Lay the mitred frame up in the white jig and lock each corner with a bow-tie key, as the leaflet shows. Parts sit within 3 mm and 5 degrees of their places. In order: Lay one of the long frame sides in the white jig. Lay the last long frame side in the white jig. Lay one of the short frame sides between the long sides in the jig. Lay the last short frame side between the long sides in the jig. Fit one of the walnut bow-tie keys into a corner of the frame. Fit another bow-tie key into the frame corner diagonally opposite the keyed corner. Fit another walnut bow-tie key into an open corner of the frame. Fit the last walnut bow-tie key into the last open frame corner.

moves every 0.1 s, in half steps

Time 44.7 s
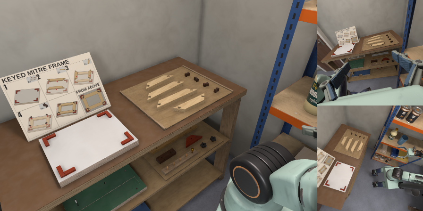C537 R618611382436534569573500568138e610561269

hold
R502496504499500494500
R502488511498498489495
R503478521495496479500
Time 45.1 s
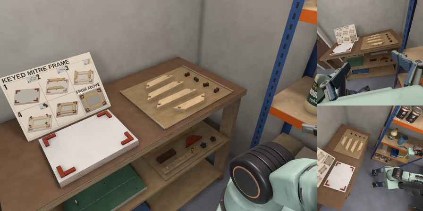C537 R618609384437538568572497569134e609559270

R503470531493494471491
R497464539494492467500
R492462543495490465497
R489462545496488463500
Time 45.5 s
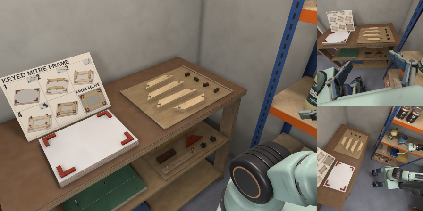C537 R617601392445557561565483574125e605547278

R484464549496488463496
R476464554495486465500
R469466556495484465497e479456549
R463470557496484466500
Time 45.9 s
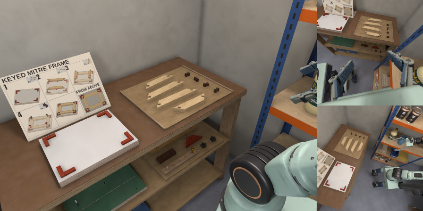C537 R611593404456573553549470582118e600536289

R458474558496484466496
R450478560497482469500
R441482562497480469496
R434488562497478469500e487474554
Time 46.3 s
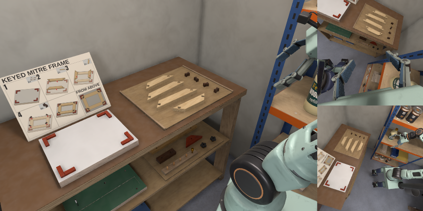C537 R599589417469584544529464589109e593527302

R430494561497478469496e506486552
R422500561497476472500e510488557
R415508558496474473496e498484567
R409514556496474473500e479480573
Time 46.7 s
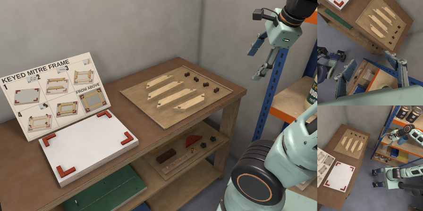C537 R582589430480591536503464593101e593523315

R406522550497474476497e465478573
R405528544496474478500e447478571
R404534539496472481496
R403540533495472482500
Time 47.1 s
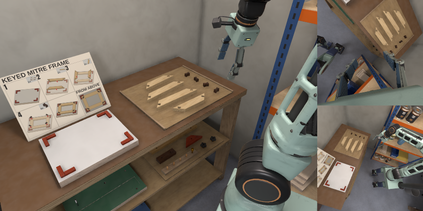C537 R560596440489595529478469593093e581518331

R404546527494474484500
R406550521495474487497
R405552515496474488494
R407556509493474488500
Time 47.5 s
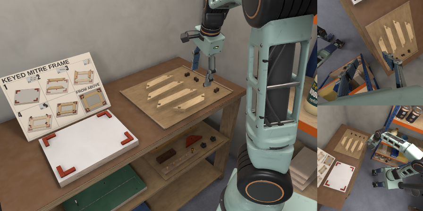C537 R539607444495597523457477587087e552517342

R408560503492476490497
R409562499494476491500
R409564491493476493497
R412564484492476494500
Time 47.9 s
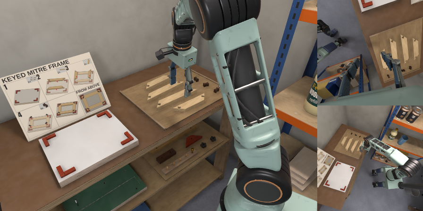C537 R519621443499599516441486579081e532523349

R414566480492476494497
R416568474492476497500
R419568469492476497497
R423566464489478498500
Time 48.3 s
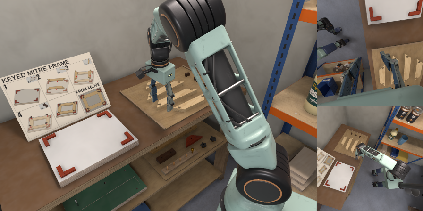C537 R501636437500600510427494568075e521529352

R422566459489478498500
R427564458490480500500
R439556458490482500497
R453544466493486500500
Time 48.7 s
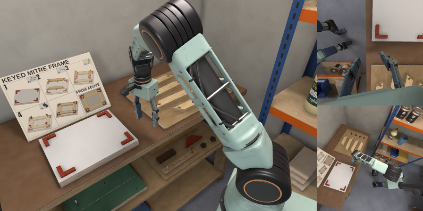C537 R486649428501600502418500557072e512535355

R466530475494490501500
R481516485
R496506495499498502500
hold
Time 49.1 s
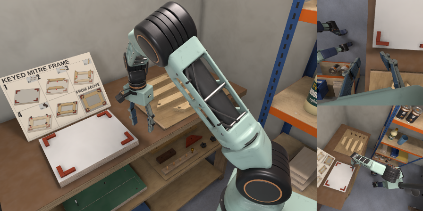C537 R483652426500600500416500554072e509537355

hold
hold
B501498498
B505494493
B511488485
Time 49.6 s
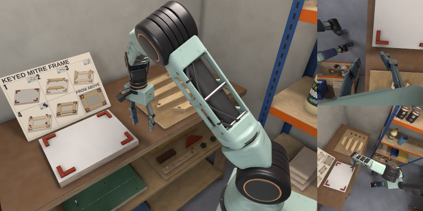C537 R484652427500600500416500555072e510537357

B516482478
B520476471
B523471466
B526468462
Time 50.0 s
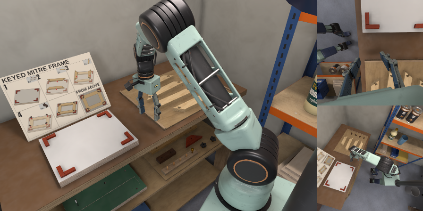C537 R490652447500600500421500561072e510537374

B528465459
B530464457
B530464456
B529464456
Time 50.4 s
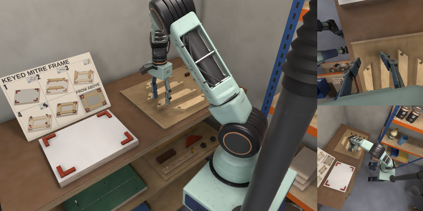C537 R503652476500600500430500571072e514537401

B527466460
B525469463
B522473467
R498500499 B518477473
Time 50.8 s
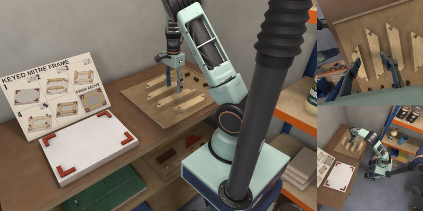C537 R519652500500600500438500578072e521537424

B515483479
B510489487
B504495494
hold
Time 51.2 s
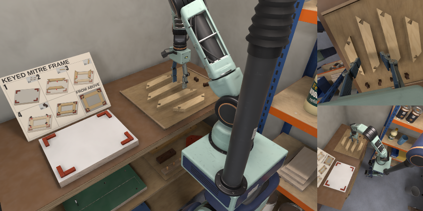C537 R525652509500600500442500581072e524537433

hold
hold
hold
hold
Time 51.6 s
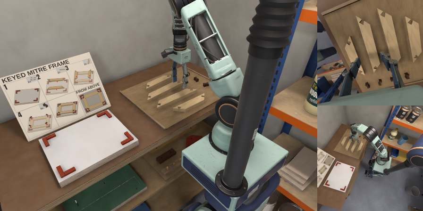C537 R525652508500600500442500581072e524537433

R500504500
R500514500e500514500
R500530500e500530500
R500538500e500540498
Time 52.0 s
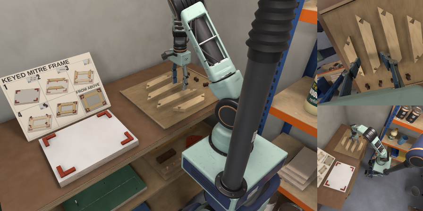C537 R525656508500600500442500581072e524540433

R500534500e500536498
R500520500e500522498
hold
hold
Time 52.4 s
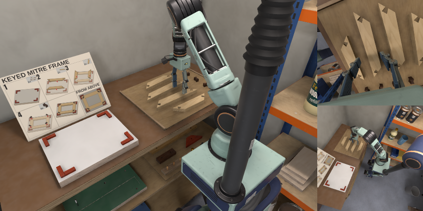C537 R525660508500600500442500581072e524545433

R500500500
hold
hold
E510503
E535511
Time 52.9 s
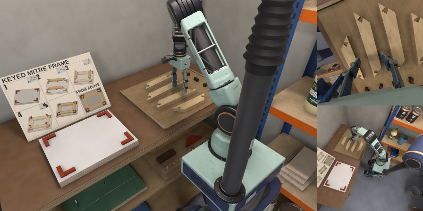C537 R525660508500600500442500581072e524545433

E566520
E587527
E588527
E566520
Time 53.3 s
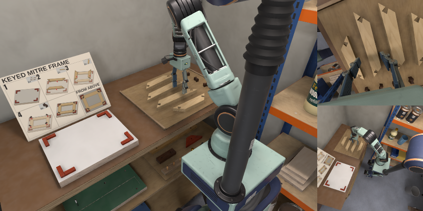C537 R525660508500600500442500581072e524545433

hold
hold
hold
hold
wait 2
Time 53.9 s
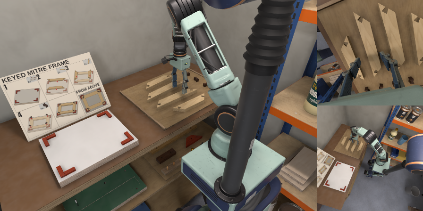C537 R525660508500600500442500581072e524545433

hold
R499502502496500505500
R499506502493500509500
R499510504488500516500
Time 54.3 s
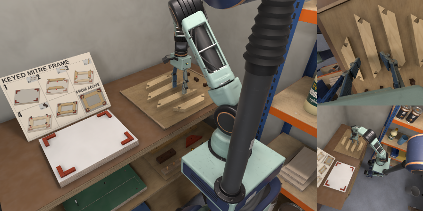C537 R525661509496600496441500581072e525546435

R498510503485500522500
R498512506483500525500
R498512506482498526500
R496510505483498525500
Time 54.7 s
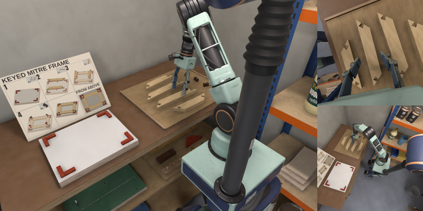C537 R524664510478596484440500580072e531550445

R498508503487500520500
R499506502492500514500
R499504502495500509500
R500502500496500505500
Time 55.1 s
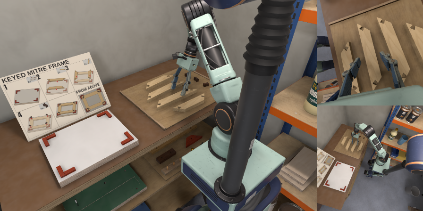C537 R524665510469593478440500580072e536554451

hold
hold
hold
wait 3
R502516501
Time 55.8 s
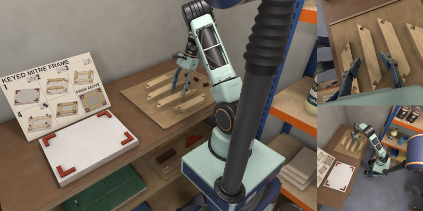C537 R524665510469592477440500580072e536554452

R502532501502500501492
R500536500
R500530500500500500485
R500520500
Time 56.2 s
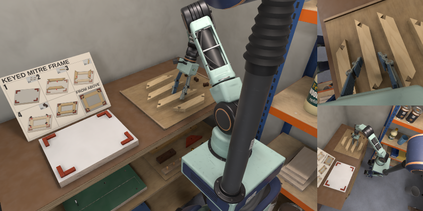C537 R524672510469592478440499580054e536557454

R500510500
hold
hold
R500500500502500501481
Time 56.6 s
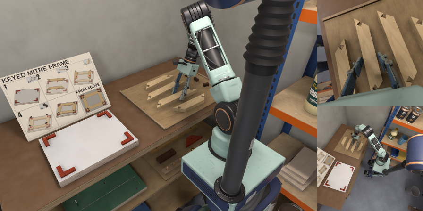C537 R524673510469592478440499580053e536557455

hold
hold
hold
hold
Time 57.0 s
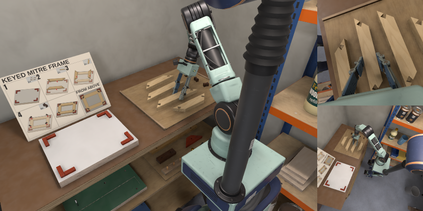C537 R524673510468592478440498580044e536557455

hold
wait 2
R500478500
R497454498
R483434479
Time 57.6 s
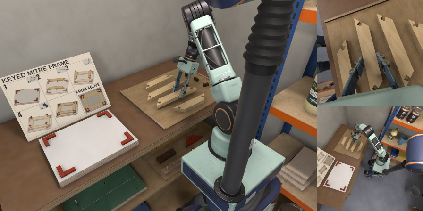C537 R524668510468592478440498580044e536555453

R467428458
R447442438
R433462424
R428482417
